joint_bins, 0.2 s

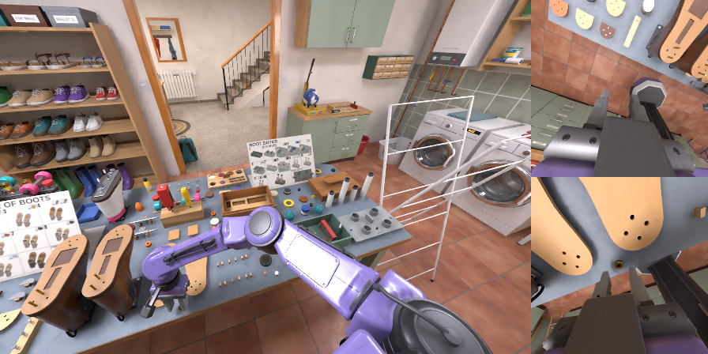R joints 86 -7 59 59 -45 -73 107, 479 86 39, -15 8 -99, -46 -89 0, 34. L joints 153 44 5 69 -11 -98 20, 514 529 367, 0 -1 -100, 1 -100 1, 38. Torso joints 813. Base. Camera 125 -43 744, 69 -41 -59, -50 -86 0

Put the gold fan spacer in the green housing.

128 128 128 128 128 128 128 93 128 129 128 128 129 127 127 102 128 128 128 128
